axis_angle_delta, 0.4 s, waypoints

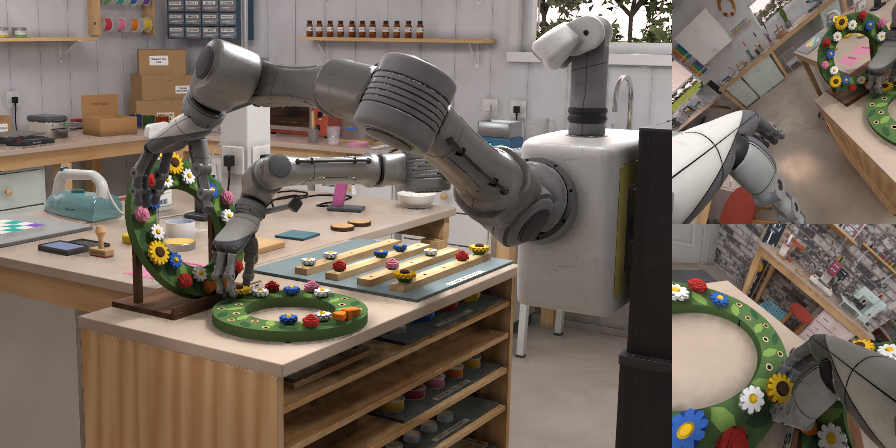R 717 112 905, 0 0 -100, -1 100 0, 38, tips 14 24 134, 26 78 135, 7 77 135, -11 47 60. L 523 498 1152, 0 0 -100, -100 0 0, 104, tips 9 10 133, 25 -112 135, 6 -113 135, -11 -113 131. Base. Camera -546 1704 1421, 53 -82 -19, -84 -54 1

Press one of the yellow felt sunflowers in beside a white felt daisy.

right position: 0.0 -0.1 -1.4; rotation: 0.60 -0.74 -0.30 0.1; gripper: 2.3; thumb: 0.2 3.4 -1.1; index: -0.2 -1.7 -0.4; middle: 0.0 -1.8 -0.6; ring: 0.0 0.0 0.0
left position: 0.0 0.0 0.0
base: 0.0 0.0 0.0
